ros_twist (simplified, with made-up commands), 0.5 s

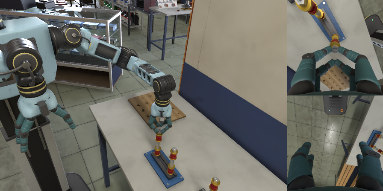R 412 -8 392, 0 0 -100, 0 100 0, 112, tips 19 -66 131, 19 66 131, -19 66 131, -19 -66 131. L 455 414 183, 0 1 -100, -72 -69 0, 12, tips 18 14 130, 19 -14 131, -19 -6 128, -19 5 128. Base. Camera 883 -94 802, -60 57 -57, 67 74 3

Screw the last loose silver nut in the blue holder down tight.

right_twist: {linear: {x: 0.001, y: 0.000, z: 0.000}, angular: {x: 0.00, y: 0.00, z: 0.00}}
right_gripper: {position: 0.112}
right_thumb: {thumb_x: 0.000, thumb_y: 0.000, thumb_z: 0.000}
right_index: {index_x: 0.000, index_y: 0.000, index_z: 0.000}
right_middle: {middle_x: 0.000, middle_y: 0.000, middle_z: 0.000}
right_ring: {ring_x: 0.000, ring_y: 0.000, ring_z: 0.000}
left_twist: {linear: {x: 0.039, y: -0.002, z: 0.000}, angular: {x: 0.00, y: 0.02, z: -2.18}}
left_gripper: {position: 0.000}
left_thumb: {thumb_x: 0.002, thumb_y: 0.003, thumb_z: 0.002}
left_index: {index_x: 0.000, index_y: -0.006, index_z: 0.004}
left_middle: {middle_x: 0.000, middle_y: -0.004, middle_z: 0.002}
left_ring: {ring_x: 0.000, ring_y: 0.004, ring_z: 0.002}
cmd_vel: {linear: {x: 0.000, y: 0.000}, angular: {z: 0.000}}
